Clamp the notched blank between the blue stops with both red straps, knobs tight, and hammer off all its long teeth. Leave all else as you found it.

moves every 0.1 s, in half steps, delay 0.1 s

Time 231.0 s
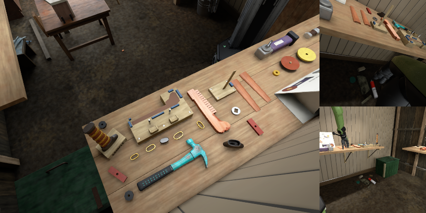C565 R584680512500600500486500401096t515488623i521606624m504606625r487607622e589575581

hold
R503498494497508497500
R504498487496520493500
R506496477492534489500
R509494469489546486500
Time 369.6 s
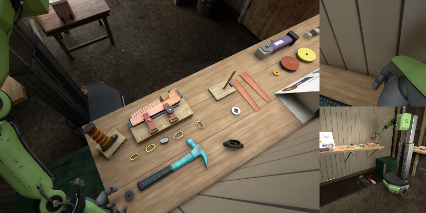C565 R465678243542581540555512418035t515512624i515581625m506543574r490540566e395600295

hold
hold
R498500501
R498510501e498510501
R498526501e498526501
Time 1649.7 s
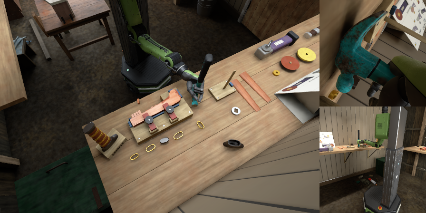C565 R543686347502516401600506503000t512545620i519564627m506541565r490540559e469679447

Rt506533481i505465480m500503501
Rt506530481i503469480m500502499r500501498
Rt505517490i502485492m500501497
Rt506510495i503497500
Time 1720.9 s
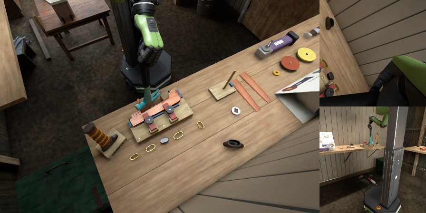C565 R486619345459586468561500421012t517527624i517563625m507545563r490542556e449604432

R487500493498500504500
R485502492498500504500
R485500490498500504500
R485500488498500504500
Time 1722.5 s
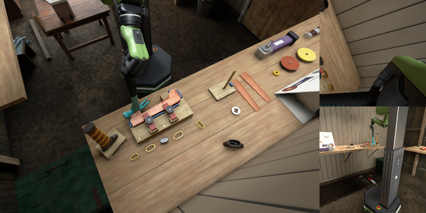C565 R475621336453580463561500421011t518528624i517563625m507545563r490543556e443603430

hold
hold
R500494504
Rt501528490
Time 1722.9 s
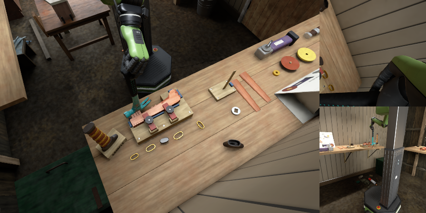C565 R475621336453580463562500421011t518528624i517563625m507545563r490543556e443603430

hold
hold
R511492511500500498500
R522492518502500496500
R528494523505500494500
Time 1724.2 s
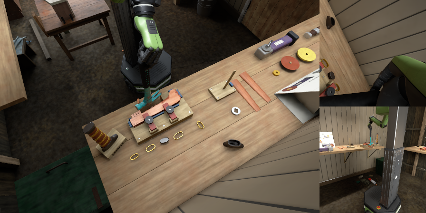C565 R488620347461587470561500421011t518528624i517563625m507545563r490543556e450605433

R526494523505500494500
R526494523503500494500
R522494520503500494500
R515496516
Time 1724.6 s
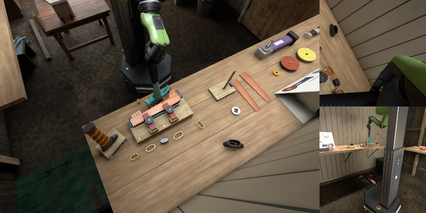C565 R493620351464589472561500421011t518528624i517563625m507545563r490543556e453606434

hold
R502500502
hold
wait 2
R495476491500500502500
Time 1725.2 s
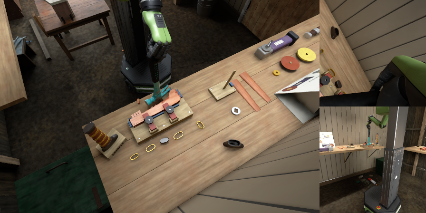C565 R494620351465589472562500421011t518528624i517563625m507545563r490543556e453606434

R504456496
R592448565514500479500t499528490
R668458633530500461500
R613478594521500474500
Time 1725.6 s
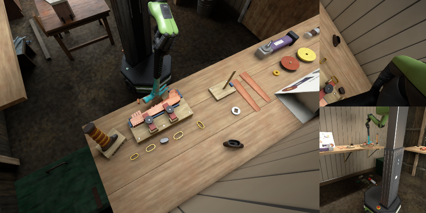C565 R510613363477596482562500421011t515528624i517563625m507545563r490543556e465606436

R494504497498500504500
R366538394477500530500t504528490
R291548335466500543500
R302532348468500539500
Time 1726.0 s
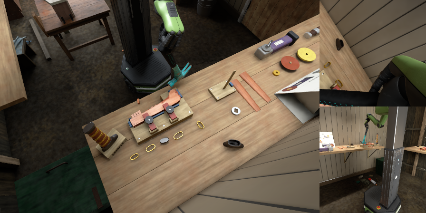C565 R492619348463588471561500421012t516527624i517563625m507545563r490543556e453605432

R360510396477500528500
hold
R500488502498500504500
R539488534505500494500
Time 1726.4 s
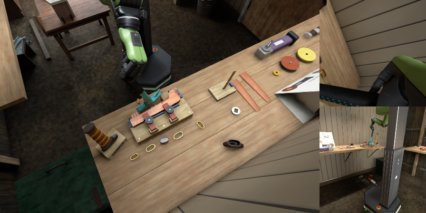C565 R474621334452580463561500421012t516527624i517563625m507545563r490543556e444601429

R555490550507500489500
R571492559512500485500
R578488564514500483500
R577488560512500485500
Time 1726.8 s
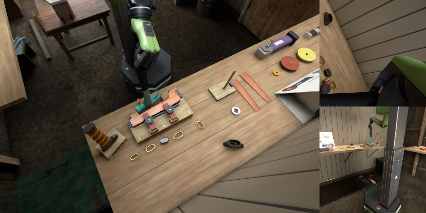C565 R488620346461587470561500421012t516527624i517563625m507545563r490543556e451605432

R565488551509500487500
R539492532507500491500
hold
hold
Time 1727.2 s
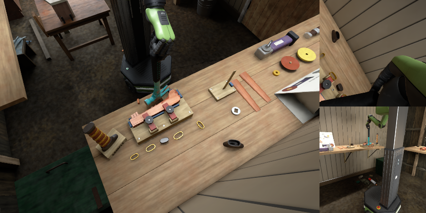C565 R497619353466590474562500421012t516527624i517563625m507545563r490543556e456606434

hold
R478480482495500506500
R470462477495500508500t504529489
R556452542509500487500
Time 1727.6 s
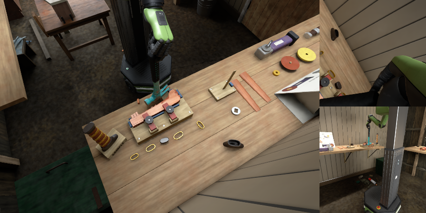C565 R493615349463589472561500421012t516527624i517563625m507545563r490543556e454604432

R642462612525500466500
R597482580516498479500
R483506488495500508500
R358536390477502532500
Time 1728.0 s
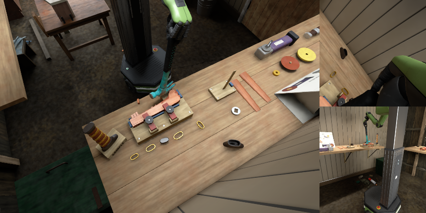C565 R508613361472594479562500421012t517527624i517563625m507545563r490543556e463605435

R289546336466500543500
R315530359470500535500
R386506416482500522500
R462494474
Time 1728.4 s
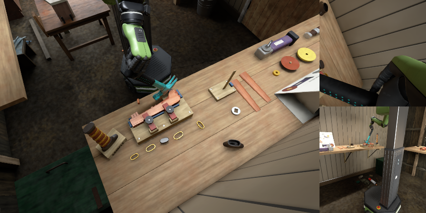C565 R474620334453581464561500421012t519527624i517563625m507545563r490543556e446602429

R509486511498498502500t499529489
R542488538503500494500
R555490550507500489500
R567492557512500485500
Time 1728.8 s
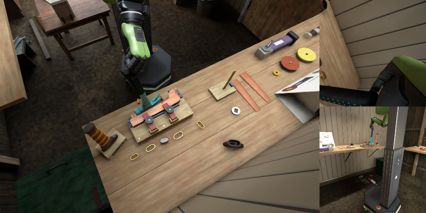C565 R477618337454581464562500421012t519527624i517563625m507545563r490543556e444601429

R576490560514500483500
R577488558512500485500
R563488550509500487500
R537492532507500493500
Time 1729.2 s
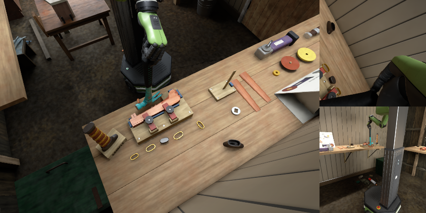C565 R493618350463588471562500421012t518527624i517563625m507545563r490543556e453605433

hold
hold
hold
Rt499528489
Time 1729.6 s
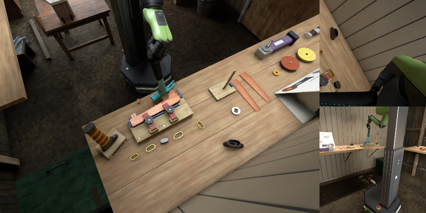C565 R494618351465589473562500421012t518527624i517563625m507545563r490543556e455605433

hold
R504486504500500498500
R510468505
R515452508502500498500
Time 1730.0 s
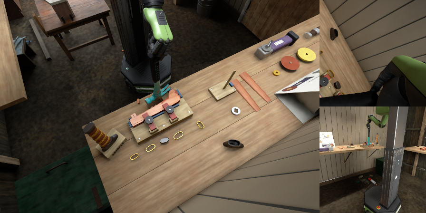C565 R495615351465590473562500421012t517527624i517563625m507545563r490543556e456604432

R521448512502500498500
R528456521504498496500
R541466530505494494500
R551476537507492493500
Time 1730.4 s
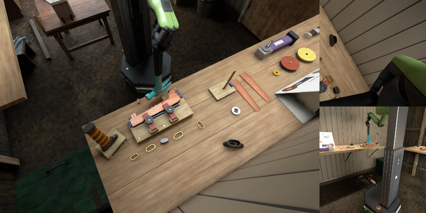C565 R501607354468591474563500422012t516527624i517563625m507545563r490543556e461602431

R554482540507492493500t502529489
R554486540507490493500
R556488540507490493500
R557490534507488493500
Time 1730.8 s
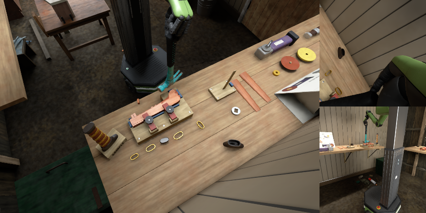C565 R512605362474594476568500427012t516527624i517563625m507545563r490543556e469602434

R560490528507488495500
R560494520504486496500
R559494514502486496500
R558496508502486496500
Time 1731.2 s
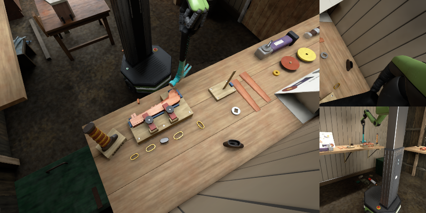C565 R525605366479595477575501433012t516527624i517563625m507545563r490543556e477600436

R560496506502486498500
R558502504500484498500
R554508503498484500500
R548518501498486500500t503529489
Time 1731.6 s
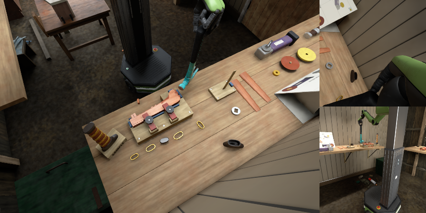C565 R535606366482595476580500441012t516527624i517563625m507545563r490543556e482597437

R540524498498488500500
R534530499498488502500
R528532499496488502500
R522532498496490502500
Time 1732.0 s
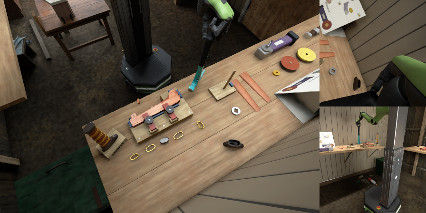C565 R544614365483594472586500449012t517527624i517563625m507545563r490543556e487596439

R514532499
R508530501
R504530502
R502528504
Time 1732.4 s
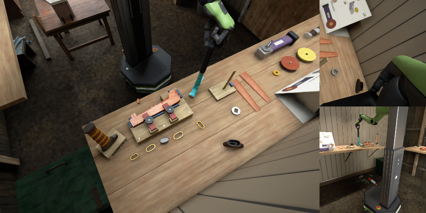C565 R546621364483594471587500451012t517527624i517563625m507545563r490543556e487598440

R500526504
R500518504
hold
hold
